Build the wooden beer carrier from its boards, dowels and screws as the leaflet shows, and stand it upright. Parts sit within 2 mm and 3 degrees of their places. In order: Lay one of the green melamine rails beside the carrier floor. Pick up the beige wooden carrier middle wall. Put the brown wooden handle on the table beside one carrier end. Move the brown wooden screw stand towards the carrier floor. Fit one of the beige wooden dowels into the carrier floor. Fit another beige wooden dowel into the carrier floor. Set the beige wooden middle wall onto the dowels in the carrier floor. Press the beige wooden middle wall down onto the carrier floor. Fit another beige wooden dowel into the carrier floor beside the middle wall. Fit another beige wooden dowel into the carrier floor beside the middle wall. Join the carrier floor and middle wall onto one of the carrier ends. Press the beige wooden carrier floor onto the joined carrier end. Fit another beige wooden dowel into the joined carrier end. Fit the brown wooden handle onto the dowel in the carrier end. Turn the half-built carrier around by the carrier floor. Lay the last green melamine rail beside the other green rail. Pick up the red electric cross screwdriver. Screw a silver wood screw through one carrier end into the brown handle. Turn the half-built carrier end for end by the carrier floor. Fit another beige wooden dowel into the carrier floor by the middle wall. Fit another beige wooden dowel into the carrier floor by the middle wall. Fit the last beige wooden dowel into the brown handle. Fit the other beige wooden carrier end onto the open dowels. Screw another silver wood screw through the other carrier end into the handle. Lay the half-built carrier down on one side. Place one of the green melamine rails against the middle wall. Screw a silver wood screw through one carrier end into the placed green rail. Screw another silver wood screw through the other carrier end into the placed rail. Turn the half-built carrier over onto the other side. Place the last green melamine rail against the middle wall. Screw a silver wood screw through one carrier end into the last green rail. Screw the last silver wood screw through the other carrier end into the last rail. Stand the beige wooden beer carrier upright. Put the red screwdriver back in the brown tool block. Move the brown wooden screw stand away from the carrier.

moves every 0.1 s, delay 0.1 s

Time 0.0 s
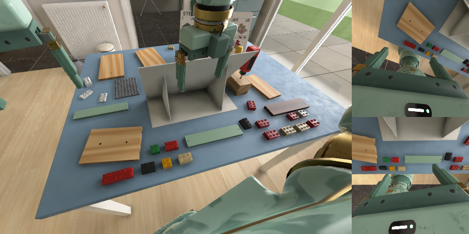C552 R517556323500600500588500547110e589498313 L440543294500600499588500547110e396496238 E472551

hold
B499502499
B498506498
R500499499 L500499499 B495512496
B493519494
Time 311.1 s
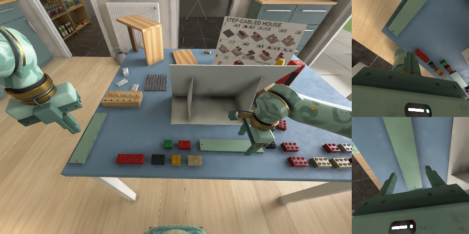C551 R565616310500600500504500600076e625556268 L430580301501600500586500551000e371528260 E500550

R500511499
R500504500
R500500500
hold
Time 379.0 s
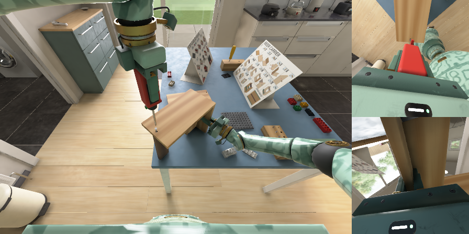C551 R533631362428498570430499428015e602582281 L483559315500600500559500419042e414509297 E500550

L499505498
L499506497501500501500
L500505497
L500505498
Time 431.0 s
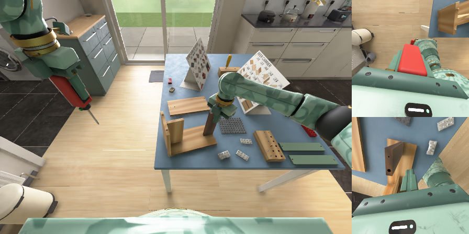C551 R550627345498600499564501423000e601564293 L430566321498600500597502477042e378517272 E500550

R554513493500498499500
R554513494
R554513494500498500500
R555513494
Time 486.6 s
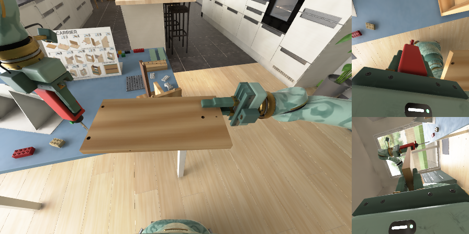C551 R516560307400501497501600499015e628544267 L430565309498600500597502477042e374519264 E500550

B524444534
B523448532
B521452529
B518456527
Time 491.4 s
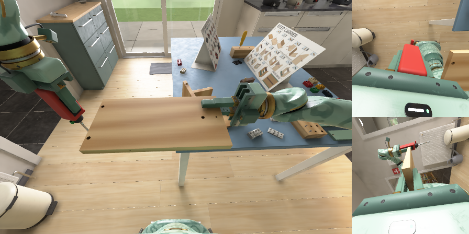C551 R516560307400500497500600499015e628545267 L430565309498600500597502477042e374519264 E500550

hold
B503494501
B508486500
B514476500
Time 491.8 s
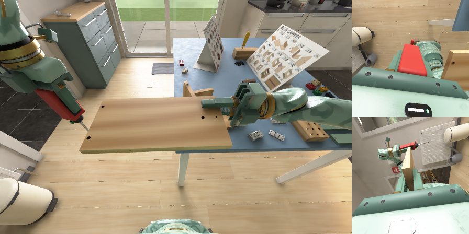C551 R516560307400501497501600500015e629545267 L430565309499600500597501477042e374519265 E500550

B519468500
B522462500
B524460500
B523461500
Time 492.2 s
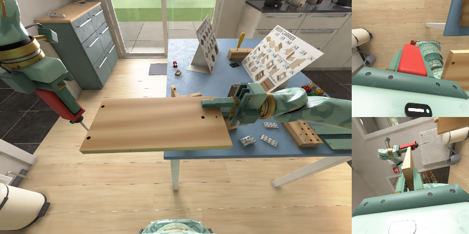C551 R516560307400501497501600499015e627545265 L430565309498600500597502477042e372519263 E500550

B520465500
B516472500
B511481500
hold
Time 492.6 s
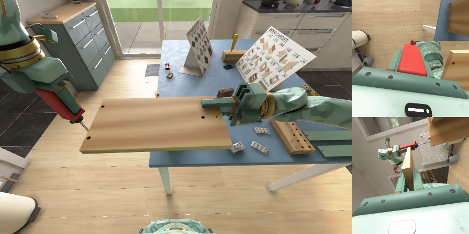C551 R516560307400500497500600499015e628544266 L430565309498600500597502477042e373519264 E500550

hold
hold
hold
hold
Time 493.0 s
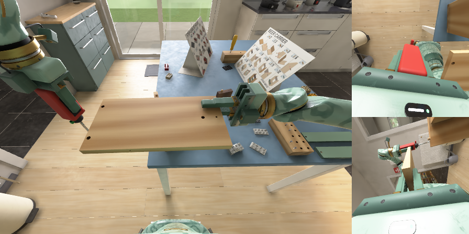C551 R516560307400501497501600500015e629545267 L430565309498600500597502477042e374519265 E500550

hold
hold
R500485500503500500500
R502472503507499500500
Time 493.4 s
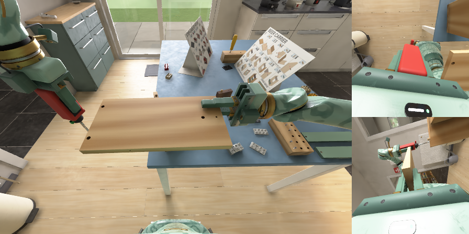C551 R516560307400501497501600500015e629545267 L430565309498600500597502477042e374519265 E500550

R504464506512499502500
R505466508515499503500
R505475509517499503500
R505485508518498503500
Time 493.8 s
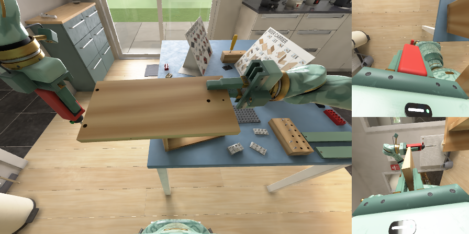C551 R518547310400502495501598519015e629539266 L430565309498600500597502477042e374519265 E500550

R505490508519499503500
R505493507519499503500
R506493507519499503500
R506493507518498503500
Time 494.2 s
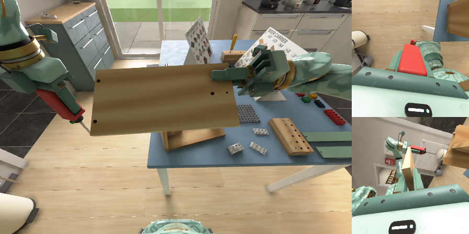C551 R520543313400502493498589546015e628539267 L430565309498600500597502477042e374519265 E500550

R505493506518498503500
R505493506518499504500
R506494506518499504500
R506494505518499503500
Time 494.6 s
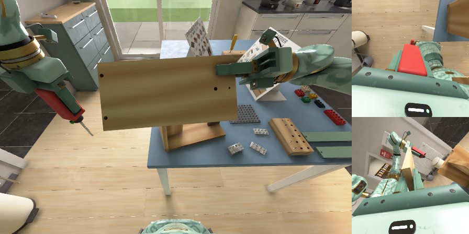C551 R523541316400501490494570571015e628541269 L430565309498600500597502477042e374519265 E500550

R506494505518499503500
R505495504518498504500
R506495504519498504500
R506496504519499504500
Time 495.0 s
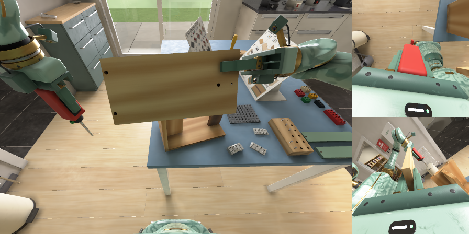C551 R525539319401501488490548587015e627542270 L430565309498600500597502477042e374519264 E500550

R506496504518499504500
R506496503518498504500
R506497504518498504500
R506497504518498504500
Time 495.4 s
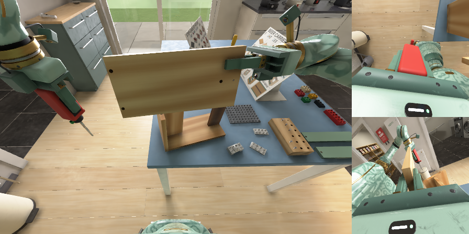C551 R528538320401501486487525596015e627543270 L430565309498600500597502477042e374519265 E500550

R506497504518499504500
R506498503518499504500
R507499503518498505500
R507498503519498505500
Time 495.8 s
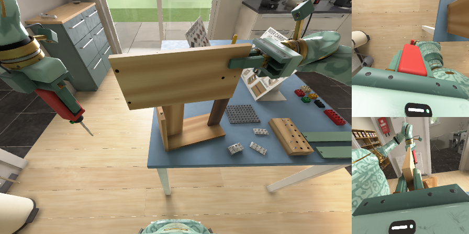C551 R531538322401501484484494599015e626545271 L430565309498600500597502477042e374519265 E500550

R506499504519499504500
R506500503518499504500
R507500503518498505500e499502501
R507500504518498505500
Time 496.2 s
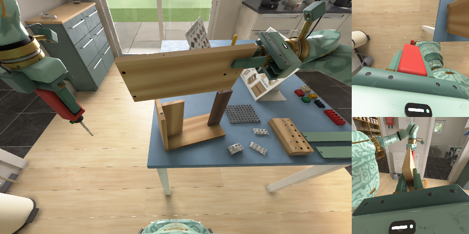C551 R534538324402502482483467593015e625546272 L430565309498600500597502477042e374519265 E500550

R507501504518498505500
R506502504519498505500
R506502504519498505500
R507502505518499505500
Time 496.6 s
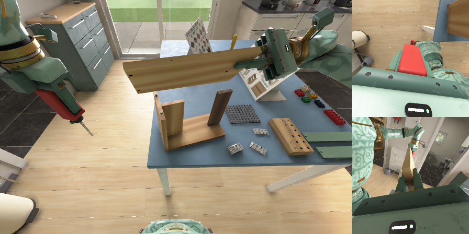C551 R536540326402502480482445581015e624547273 L430565309498600500597502477042e374519265 E500550

R507503505518499506500
R507503505518498506500
R506503506518498505500
R506503506518499505500
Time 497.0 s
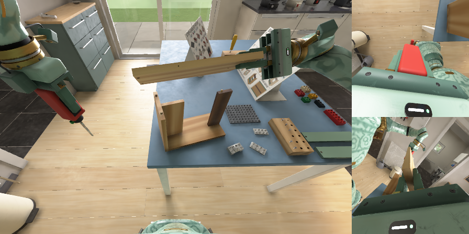C551 R539541329403501477484424563015e622550275 L430565309498600500597502477042e374519265 E500550

R507503506519499506500
R507504506519498506500
R506504507518498506500
R506504508518498506500
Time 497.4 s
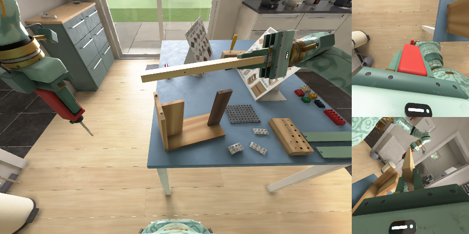C551 R542544332403502476488409540015e620552277 L430565309498600500597502477042e374519265 E500550

R506505508518499506500
R506508508518499506500
R506522507517498506500
R505537507515498506500
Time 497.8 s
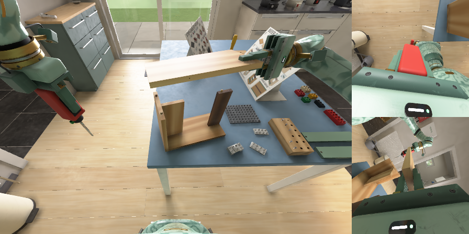C551 R545547335404502474494401514015e618554280 L430565309498600500597502477042e374519265 E500550

R503547505511499505500
R502548503507500503500
R501541501
R500530499
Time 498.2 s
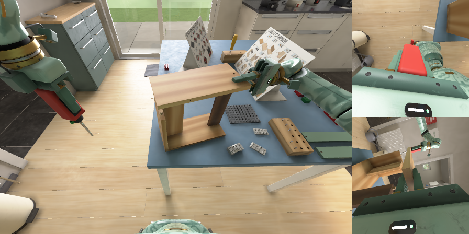C551 R546569338404501473499400500015e613563281 L430565309498600500597502477042e374519264 E500550

R500515499
R500504499
R500498499501500502500
hold
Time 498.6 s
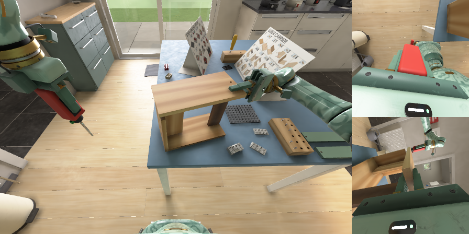C551 R546573338404502473498400500015e612564282 L430565309498600500597502477042e374519264 E500550

R500498499
R500499499
R502503500499500503500
R503506501499500504500
R502504501
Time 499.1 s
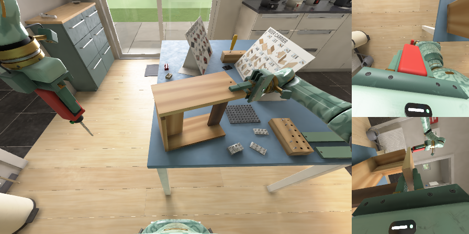C551 R546574338404500473500400500015e611565282 L430565309498600500597502477042e374519265 E500550

hold
hold
hold
R501501499
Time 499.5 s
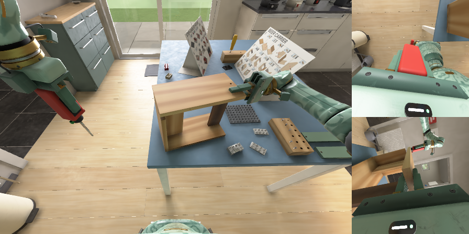C551 R547575338404499473501400500015e611565282 L430565309498600500597502477042e374519265 E500550

R501503499501500502500
R500503499
R500503499
R500503499
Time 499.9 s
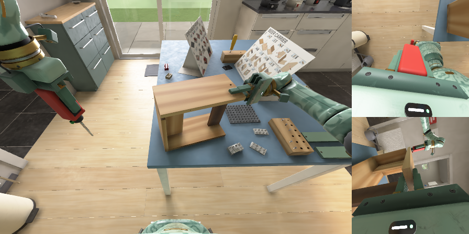C551 R547577338404499473501400499015e610566282 L430565309498600500597502477042e374519264 E500550

R500502499
R500501499
R500502499
hold
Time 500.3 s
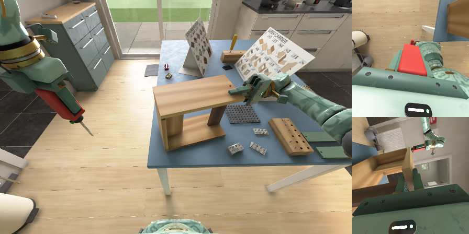C551 R547578338404499473502400499015e610567282 L430565309498600500597502477042e374519265 E500550

hold
hold
R500501499500500500522
hold
hold
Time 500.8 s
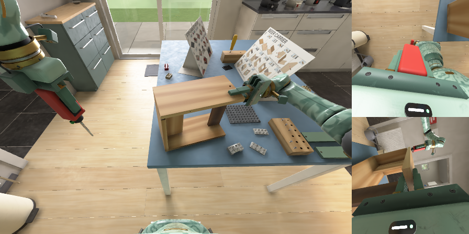C551 R547578338404499473501400499027e610567282 L430565309498600500597502477042e374519265 E500550

hold
R506499501
R518500505
R528500508
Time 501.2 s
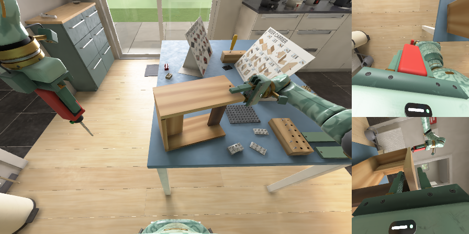C551 R549579339404499473502400499037e609566283 L430565309498600500597502477042e374519265 E500550

R533499509
R528489507501500498500
R515472505502500495500
R501458501503500492500
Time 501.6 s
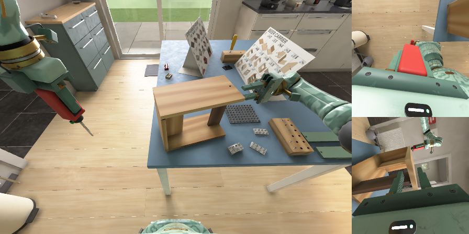C551 R560577342404499473501400499037e608563286 L430565309498600500597502477042e374519264 E500550

R488452498504500490500e517473494
R478457495506500488500
R471469494507500485500
R467482494508499483500
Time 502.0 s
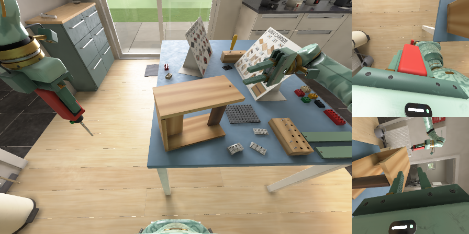C551 R554558341405518473484402491037e614550284 L430565309498600500597502477042e374519265 E500550

R466494494509499482500
R466502494509499482500
R467505494508499482500
R467505494508499482500
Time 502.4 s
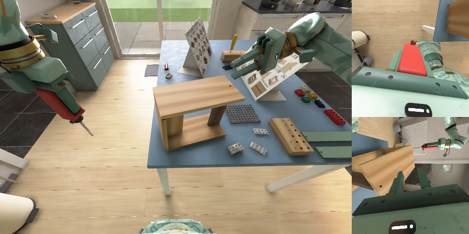C551 R542556339413542475462409481037e613546285 L430565309498600500597502477042e374519265 E500550

R467504494508498482500
R467503494508498482500
R468504494508498482500
R468503494508498482500
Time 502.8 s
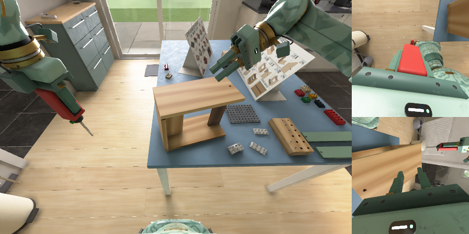C551 R527558337427566479441425470037e608539290 L430565309498600500597502477042e374519265 E500550

R468503494508498482500
R468502494507498482500
R469502494507497482500
R469502495507497481500
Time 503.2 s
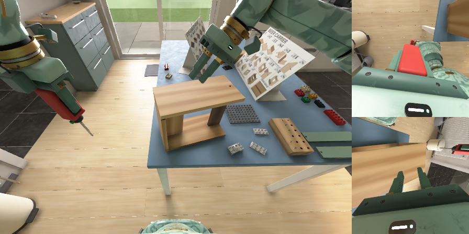C551 R512560334451586486423450460037e592528298 L430565309498600500597502477042e374519265 E500550

R469502495507497481500
R469501494507497482500
R469500494506497482500
R469502494506497482500
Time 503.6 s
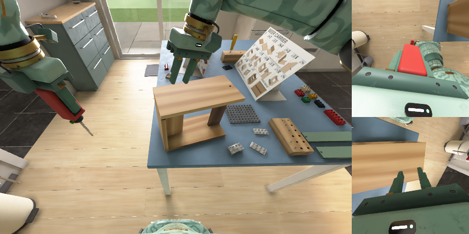C551 R499561332477597493415476453037e572517302 L430565309498600500597502477042e374519265 E500550

R470507495506497482500
R477514496505498486500
R488522497503499493500
R497521499
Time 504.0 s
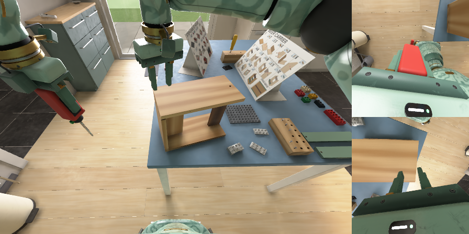C551 R489564331498600499414498449037e556513301 L430565309498600500597502477042e374519265 E500550

R500512499
hold
R500499499
hold
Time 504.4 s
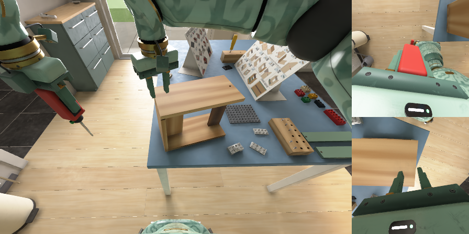C551 R487570330500600500414500449037e554516302 L430565309498600500597502477042e374519265 E500550

R501499500500500500463
hold
hold
hold
